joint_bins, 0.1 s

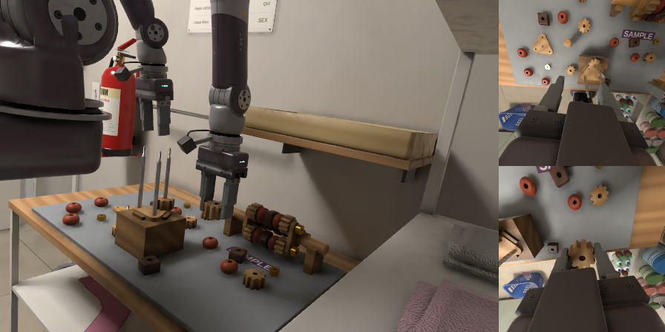R joints -1 27 31 111 -2 11 0, 376 -188 185, 0 -1 -100, 4 -100 1, 46. L joints -18 11 24 110 -3 26 16, 408 80 307, 14 -2 -99, -9 -100 1, 65. Torso joints 866. Base. Camera -109 -621 405, 78 59 -19, 62 -77 14

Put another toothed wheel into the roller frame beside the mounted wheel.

114 120 122 130 126 140 135 114 139 129 134 131 141 119 77 177 128 128 128 128
